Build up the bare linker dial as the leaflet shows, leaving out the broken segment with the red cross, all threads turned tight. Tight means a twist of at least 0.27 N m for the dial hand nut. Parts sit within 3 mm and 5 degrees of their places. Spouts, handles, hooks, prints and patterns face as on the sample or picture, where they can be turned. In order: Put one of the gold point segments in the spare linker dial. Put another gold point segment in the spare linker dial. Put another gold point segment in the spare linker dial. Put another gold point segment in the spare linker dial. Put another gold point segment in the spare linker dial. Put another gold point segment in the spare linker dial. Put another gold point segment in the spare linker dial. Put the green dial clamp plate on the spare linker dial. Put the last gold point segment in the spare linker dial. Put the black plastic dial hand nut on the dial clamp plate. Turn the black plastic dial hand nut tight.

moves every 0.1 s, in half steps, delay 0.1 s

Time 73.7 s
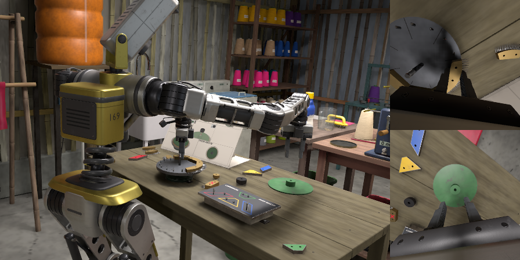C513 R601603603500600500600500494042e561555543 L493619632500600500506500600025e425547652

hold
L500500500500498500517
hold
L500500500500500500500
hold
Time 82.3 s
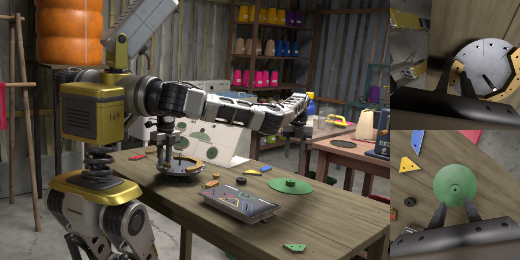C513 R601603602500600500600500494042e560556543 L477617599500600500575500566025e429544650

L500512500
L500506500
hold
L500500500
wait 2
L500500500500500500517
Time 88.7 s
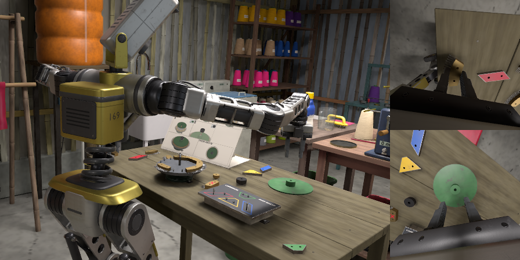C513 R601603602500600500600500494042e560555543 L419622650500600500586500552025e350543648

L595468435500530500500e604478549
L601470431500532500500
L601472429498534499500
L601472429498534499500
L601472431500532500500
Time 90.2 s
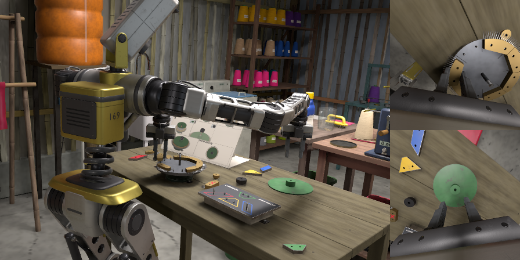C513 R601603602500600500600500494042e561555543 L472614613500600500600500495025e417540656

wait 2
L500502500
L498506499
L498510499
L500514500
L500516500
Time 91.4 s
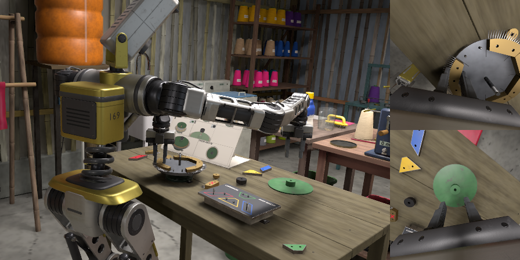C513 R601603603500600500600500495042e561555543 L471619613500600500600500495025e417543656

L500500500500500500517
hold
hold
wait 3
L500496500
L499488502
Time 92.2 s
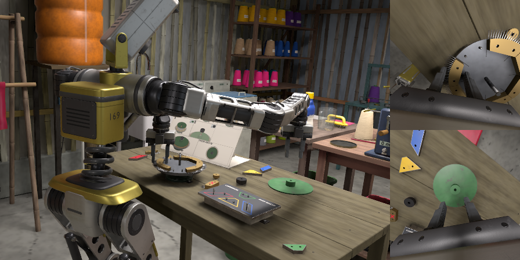C513 R601603602500600500600500494042e561555543 L471619613500600500600500495042e417543656

L500472506
L502458515500498500507
L503452537500494500500
L505454564500490500500
L509468593500486500500
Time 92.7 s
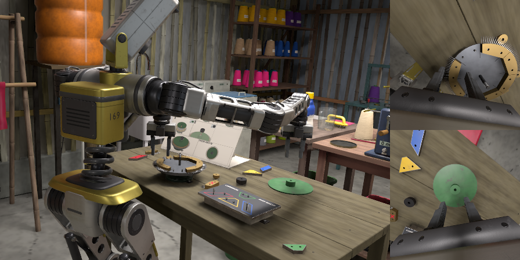C513 R601603602500600500600500494042e561555543 L472611617500600500600500497049e414538657

L512486610500482500500
L512502619500480500500
L513514621500480500500
L514526619500480500500
L514536611502482501500e509518499
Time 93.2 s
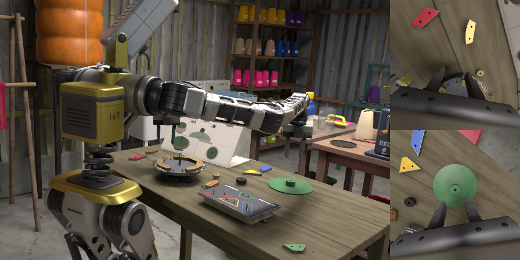C513 R601603602500600500600500494042e561555543 L475608647500600499599500513049e405538659

L511546587502486501500
L508550563502490501500
L506546535502494499500
L504534516
L503520505
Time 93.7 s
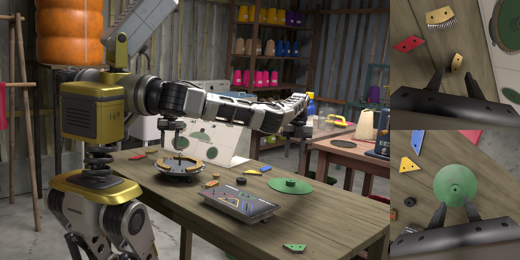C513 R601603603500600500600500494042e561554543 L478619668500600500597500525049e409545658

L502510501500500500500
hold
hold
hold
L500506500
L500512500500498500500
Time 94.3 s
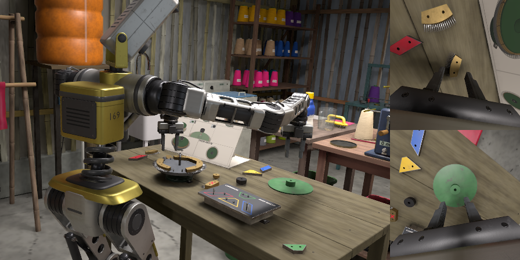C513 R601603602500600500600500494042e561554543 L478622669500600500597500526049e410547658

L501522498
L502532499
L502536501
L500532500
L498522499
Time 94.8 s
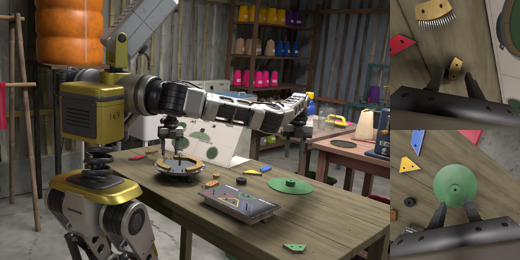C513 R601603603500600500600500494042e561554543 L478629669500600500596500526049e411550657

L500512500
L500506500
hold
hold
L500500500500500500460
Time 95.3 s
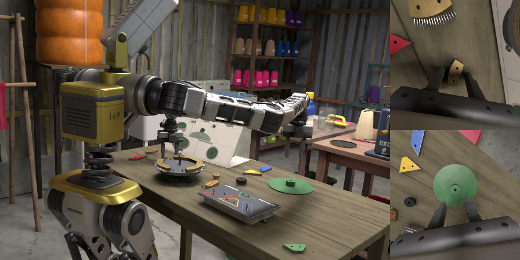C513 R601603603500600500600500495042e561554543 L478632669500600500596500526049e411552657

L500500500500500500460
L500500500500500500467
hold
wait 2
R500504500500498500524 L500494500
R502510501500494500500 L501488498
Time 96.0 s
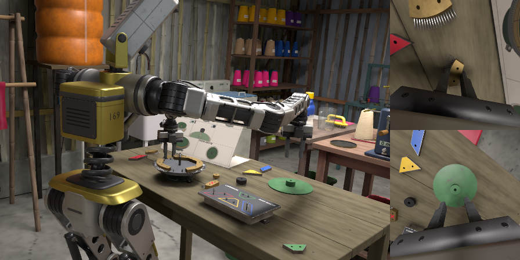C513 R601603603500600500600500495042e561554543 L478632669500600500596500526025e411552657

R501526502500484500500 L502470494
R501540504500476500500 L502452488
R501550504500474500500 L501434471
R501554502500476500500 L499428448
R499546502500482500500 L499430422
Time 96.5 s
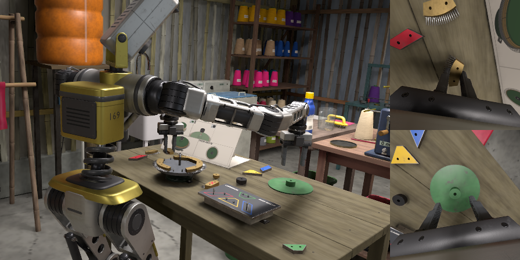C513 R602613603500600500599500513066e560557545 L478620664500600500596500526025e409547658

R500534500 L498438403
R500520500 L497448393e509464497
R500510500 L499458395e516470495
L499476435e516482495
L500492479
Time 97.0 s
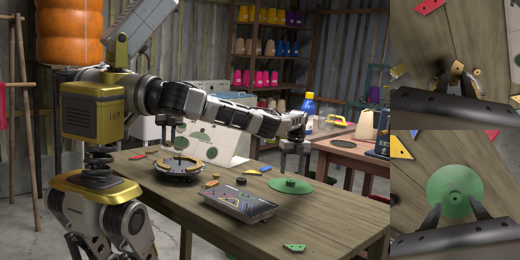C513 R601620604500600500598500518066e559560546 L478606638500600500597500526025e409537658

R500500500500498500500 L501500498
hold
hold
R501506498 L501492471
R499512498 L502484444
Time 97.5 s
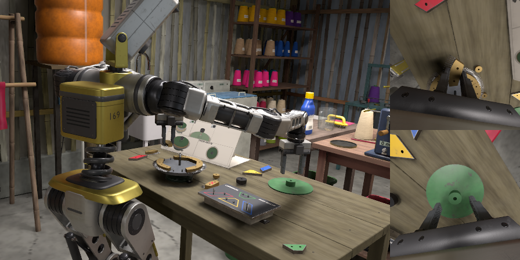C513 R601620603500600500598500519066e559560546 L478606636500600500596500527025e410536658

R499524496 L502486453
R499534498 L501492475
R498540499
R500536500
R500526500
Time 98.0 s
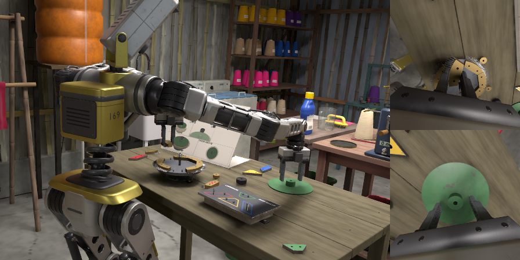C513 R601628603500600500598500519066e558563546 L478603628500600500596500526025e413534657

R500516500
hold
hold
hold
R500500500500500500460
R500500500500500500460
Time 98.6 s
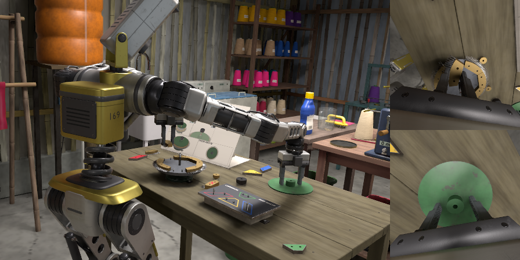C513 R601631603500600500598500519066e557564547 L478603628500600500596500526025e413534657

R500500500500500500460
R500500500500500500490
R500500500500500500490
R500500500500500500490
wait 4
R500494500 L501500498500504500500
R499486502 L501500498500512500500
R493468502 L498502499500526500500
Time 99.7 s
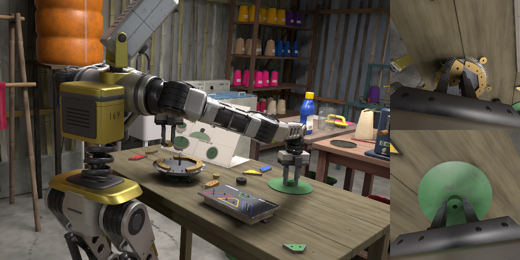C513 R601631603500600500598500519034e558564547 L478603628500600500597500525025e413534657

R484450505 L498502499500542500500
R460440513 L501504498500554500500
R433440519 L502506499500562500500
R410446527 L500506500500564500500
R394450532 L500504500500564500500
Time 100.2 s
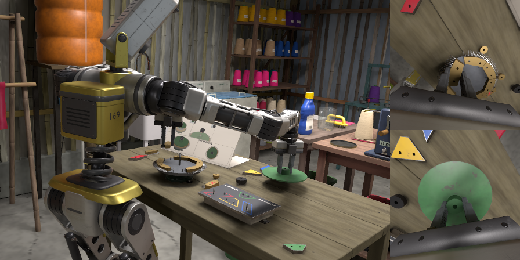C513 R593618606500600500598500519034e560560542 L478605627500600500599500484025e414536657

R388452532 L500506500500564500500
R389454533 L501508498500562500500
R403462531 L501516498500552500500
R421470524 L500524500500538500500
R449480516 L500530500500520500500e507508498
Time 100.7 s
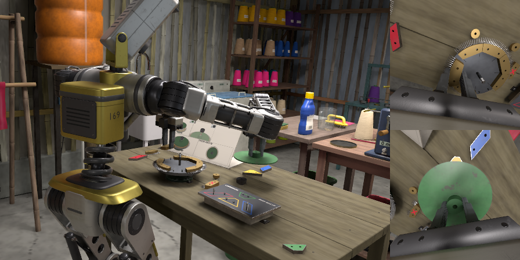C513 R564606614500600500598500519034e560559543 L478607627500600500574500433025e414538657

R474488509 L501530498500508500500
L500520500
R498498501 L500510500
hold
L498500499
